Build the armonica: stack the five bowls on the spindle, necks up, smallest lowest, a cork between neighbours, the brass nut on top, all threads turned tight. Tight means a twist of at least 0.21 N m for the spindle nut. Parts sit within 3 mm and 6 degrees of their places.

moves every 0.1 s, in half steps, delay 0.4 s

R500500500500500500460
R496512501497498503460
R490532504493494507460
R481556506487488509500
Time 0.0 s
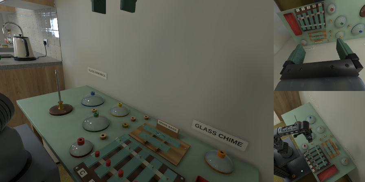C521 R484486344499600499423500564094e411471318

R474576507482482513460
R470588508478480514467
R468594510475478514500
R468594510475478514500
R470594508475480514500
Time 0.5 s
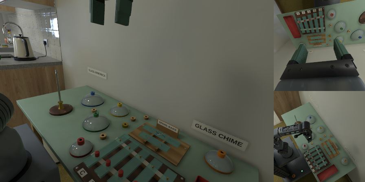C521 R480500345492599488417500556066e409471317

R470594508474480513500
R471594510474478510500
R471592510474478510500
R471592510474480510500
R471592510474480507500
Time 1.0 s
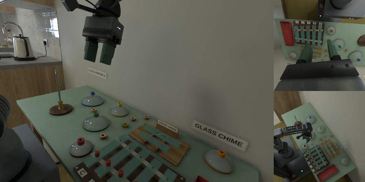C521 R472523348485592465409500540046e410471317

R471592510473478506500
R473592509473478506500
R474592510473480506500
R474592510473480503500
R474590510473478503500
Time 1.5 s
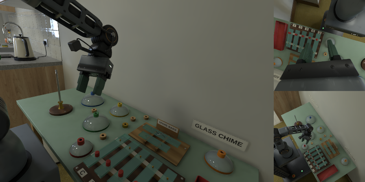C521 R464548350488579440402500521046e417472324

R474588510474480502500
R475586511473480500500
R480572510477482499500
R485554508486488499500
R491530502492494500500
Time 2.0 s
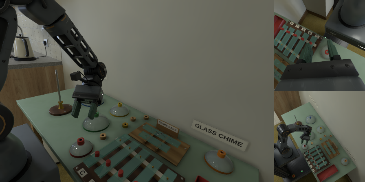C521 R457572353499561420400500501046e427478345

R496512501
hold
hold
R501502499
R501518499
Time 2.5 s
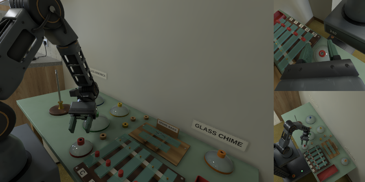C521 R453585355508549413400500491046e431487359

R501534499
R501548499
R501552499
R501544501
R501532501
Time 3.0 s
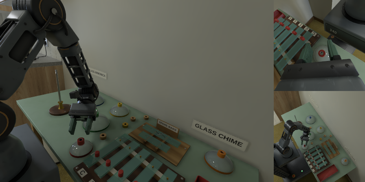C521 R454589354507549413400500492046e432489362

R500518500
hold
R501506499503500500460
R503506500501500499460
R501506499501500499460
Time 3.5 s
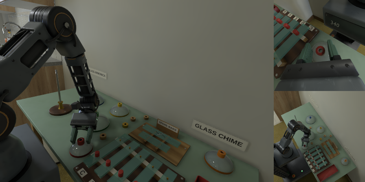C521 R454598354507549413400499492047e435495368

R503506500501498499460
R503510500504498499465
R503514500504500499500
hold
hold
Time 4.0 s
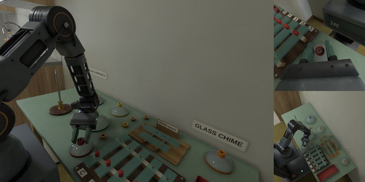C521 R454597354507548413400499491028e435495368

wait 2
R503492500
R501466501503498500500
R490434507500490500500
R478418517500480500500
R469418528500470500500
R464422535499464499500
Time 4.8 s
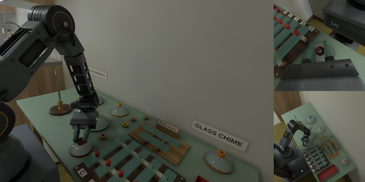C521 R454594355508550414400499491025e433492365

R461428538499464499500
R461434541499464501500
R461440538499462501500
R460446536500462500500
R457452536500462500500
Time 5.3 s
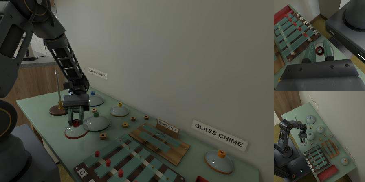C521 R447575361529550418406500467025e418480352

R457458536499462499500
R457460539499462499500
R457460539500464500500
R458462540500464500500
R458462540500462500500
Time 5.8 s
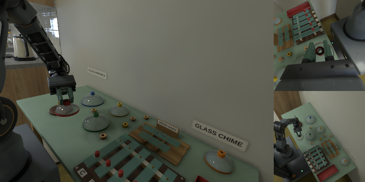C521 R434559373558550435425500434025e409476343

R458460540500462500500
R458460540500462500500
R457462542500462500500
R454462542500462500500
R455460540500462500500
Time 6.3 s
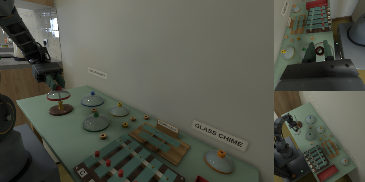C521 R423548384576549459453500412025e405474337

R455460540500462500500
R457462542500462500500
R457464539500464500500
R466470531500472500500
R476480521500480500500
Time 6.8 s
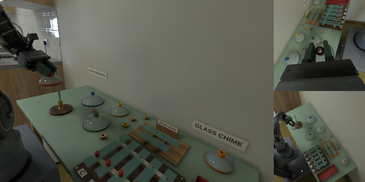C521 R411537395586550488486500401025e402474333

R489490512
hold
hold
hold
hold
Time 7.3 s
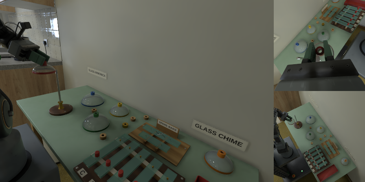C521 R403531402587549507509499400025e401473332

hold
R497500524
R496500549
R493502573
R493502585
R493502587
R493506582
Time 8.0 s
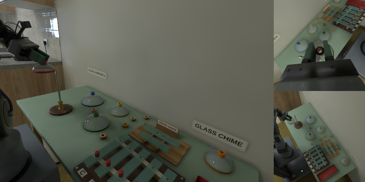C521 R403531406587550507508499400025e400474336

R497522556
R498538531
R499546511
R500544503
R499536499
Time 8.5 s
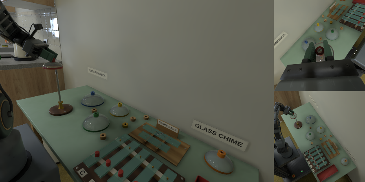C521 R401533428587550506508499400025e393481352

R499530499
R500540500
R500556500
R500574500
R500586500
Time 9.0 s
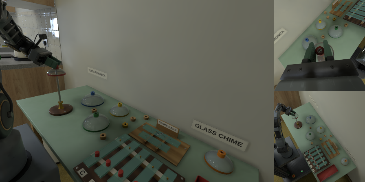C521 R401543429587549507508499400025e391484356

R500592500
R500592500
R500592500
R500590500
R500580500
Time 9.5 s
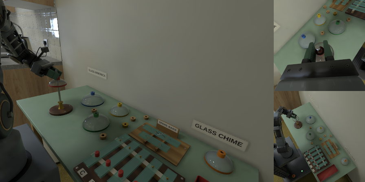C521 R401561429587549507508499400025e388490363

R499566501
R499546501
R500528500
R500512500
hold
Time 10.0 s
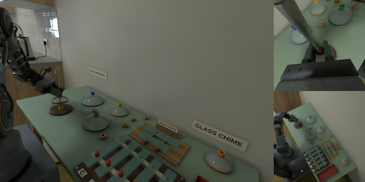C521 R401585429587549507509499400025e383501372

hold
R500504500501498501521
hold
hold
hold
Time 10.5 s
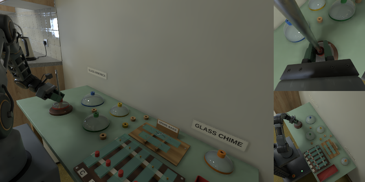C521 R401590429587549507509499400025e383503373

R500504500
hold
hold
hold
hold
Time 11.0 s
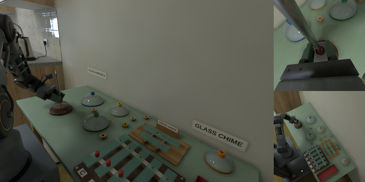C521 R401590429586550508510500400045e383503373

hold
R479492498
R458486495499500499503
R445482487
R449484479
R472488458
R499494436
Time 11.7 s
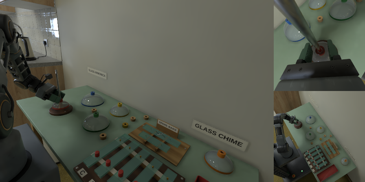C521 R398589429586550508510500400046e381503372

R521498422
R535498417500498500500
R559498428500490500500
R581498446500484500500
R588500469500480500500
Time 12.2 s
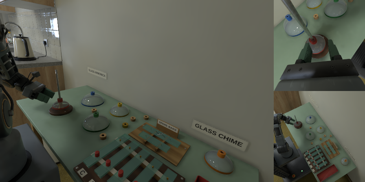C521 R391586418587549508510499400049e378497365

R584502486500478500500
R583502506500478500500
R588502523500478500500
R590506540500478500500
R587512551500478500500
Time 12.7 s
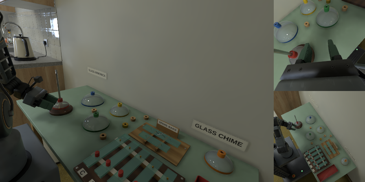C521 R411586403584549521525500403049e388486357

R579518563500482500500
R571520573500484500500
R564522580500488500500
R555520579500490500500
R542516567500492500500
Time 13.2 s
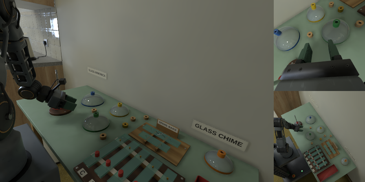C521 R434589414579550537543500410049e401486362

R529512547
R514506525501498499500
R505500512
R500498503500498500500
hold
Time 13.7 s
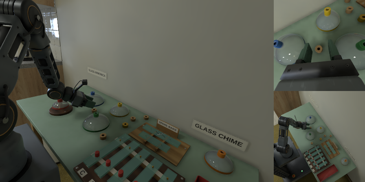C521 R447593430575550542550499413049e410493371

hold
R500514500
R500530500
R501540501
R501540501
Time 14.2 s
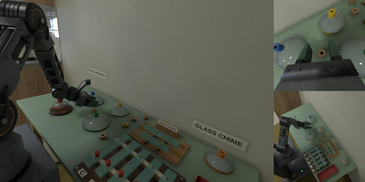C521 R448594432575550543551499414049e410493371

R501536499
R500526500
R500514500
hold
hold
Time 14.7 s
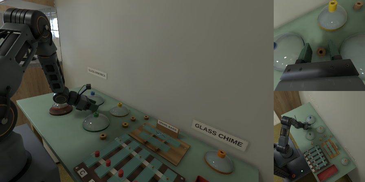C521 R448602433575550543551499414049e410499378

R500500500500500500460
R500500500500500500460
R500500500500500500460
R500500500500500500460
R500500500500500500464
hold
